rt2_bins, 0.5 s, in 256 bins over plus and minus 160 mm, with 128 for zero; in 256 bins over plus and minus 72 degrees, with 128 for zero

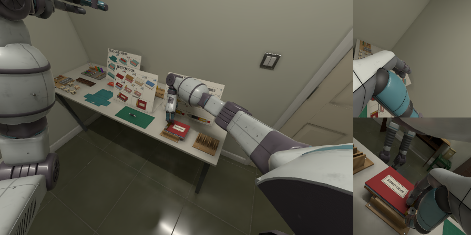R 706 -244 80, 0 0 -100, -77 64 0, 22, tips 21 37 153, 33 79 154, 9 79 154. L 716 17 692, 47 -83 -30, -86 -51 4, 119, tips 21 14 152, 30 -130 154, 6 -130 154. Base. Head -22 46. Camera 103 -31 748, 64 -26 -72, -38 -93 0

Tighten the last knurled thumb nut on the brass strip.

0 128 128 128 128 128 115 229 128 132 128 128 123 128 129 123 128 128 128 128 128 128 128 0 128 128 128 128 128 128 128 128 128 128 128 128 128 128
